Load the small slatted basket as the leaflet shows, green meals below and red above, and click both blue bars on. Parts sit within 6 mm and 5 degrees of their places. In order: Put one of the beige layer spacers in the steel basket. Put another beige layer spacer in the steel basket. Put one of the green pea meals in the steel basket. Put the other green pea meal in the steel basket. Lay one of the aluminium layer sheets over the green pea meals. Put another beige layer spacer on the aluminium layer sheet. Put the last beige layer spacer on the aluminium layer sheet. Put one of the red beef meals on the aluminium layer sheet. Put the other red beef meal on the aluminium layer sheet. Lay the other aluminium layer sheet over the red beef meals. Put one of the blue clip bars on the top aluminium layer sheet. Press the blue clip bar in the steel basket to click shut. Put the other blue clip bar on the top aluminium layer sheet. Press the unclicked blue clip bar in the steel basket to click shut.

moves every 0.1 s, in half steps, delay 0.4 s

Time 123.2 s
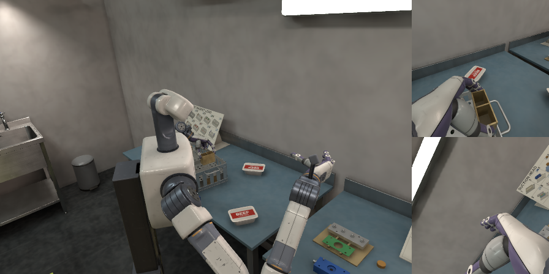C523 R579624477489494599598513511096t515488623i521606624m504606625r487607622l472604602e516684388 L485700637524584451411499454075t515497625i524407626m506407625r490457556l478458550e416701589

L500532500
L500528500t501487500i499507500m500507499
L500518500t500496500i500503500m500502500
Lt500501500i500499500m500499500
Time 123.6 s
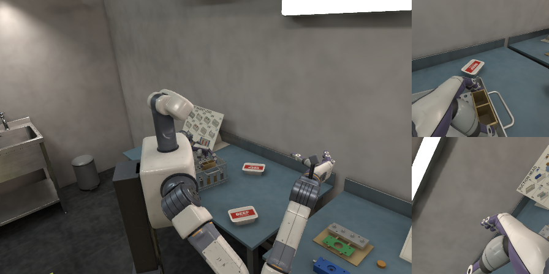C523 R579624477489494599598513511096t515488623i521606624m504606625r487607622l472604602e516684388 L485714636524583450411499455075t515497625i524407626m506407625r490457556l478458550e416704584

Lt500503500i500496500m500496500
Lt500504500i500494500m500495500
Lt501511499i500492500m500489500r500502504l500501504
Li500495500m500492500r500501504l500501503
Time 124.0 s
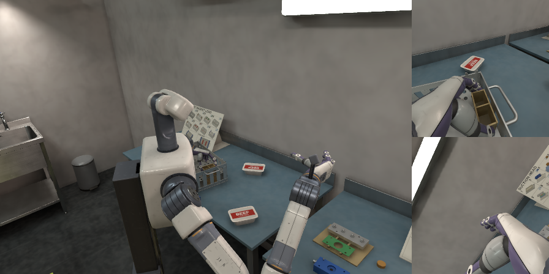C523 R579624477489494599598513511096t515488623i521606624m504606625r487607622l472604602e516684388 L485719636524583450411499455076t514498625i524407625m506407625r490457556l478458550e416705583

Li500496499r500502507l501502506
Ll500501502
Lr500500504l500500502
Lr500500502l500500502
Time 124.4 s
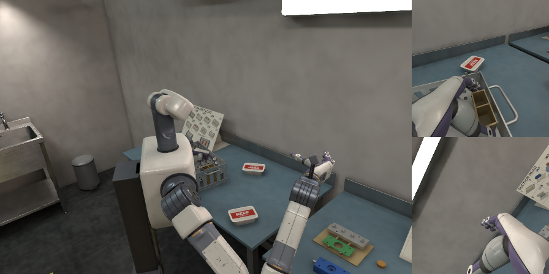C523 R579624477489494599598513511096t515488623i521606624m504606625r487607622l472604602e516684388 L485719636524583450411499455088t514504625i524400626m507401625r490457556l478459551e416705582

Lr500500502
hold
Lr500500502l500500502
Lr500501501
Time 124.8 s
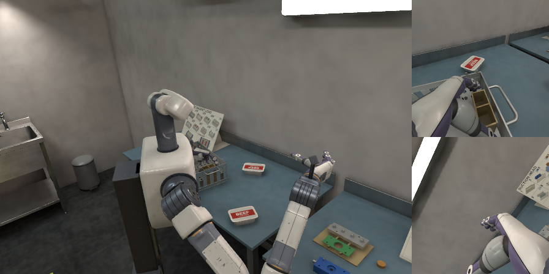C523 R579624477489494599598513511096t515488623i521606624m504606625r487607622l472604602e516684388 L485719636524583450411499455096t515511623i524396625m507396625r490459564l478460557e416705582

Ll501500501
hold
Ll501501501
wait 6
L500476500
L502452501500498500500
L510430503504492499500
L525426506506486500500
L558444516510478501500
